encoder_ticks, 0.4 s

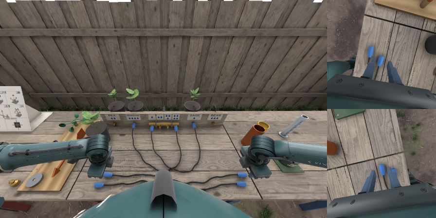R joints 86 76 -124 123 -123 74 -32, 302 -387 72, -1 -28 -96, -100 1 1, 33. L joints 60 60 -94 127 54 -92 163, 302 274 77, -1 28 -96, 100 0 -1, 33. Torso joints 473. Base. Head 0 41. Camera 113 0 608, 75 0 -66, 0 -100 0
3024,2914,640,3452,643,2884,1687,33,2729,2726,975,3498,2665,1006,3899,33,473,0,0,2048,2048,2518

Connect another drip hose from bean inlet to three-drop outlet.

3018,2909,640,3446,640,2879,1694,33,2724,2721,973,3489,2660,1010,3898,33,473,0,0,2048,2048,2518
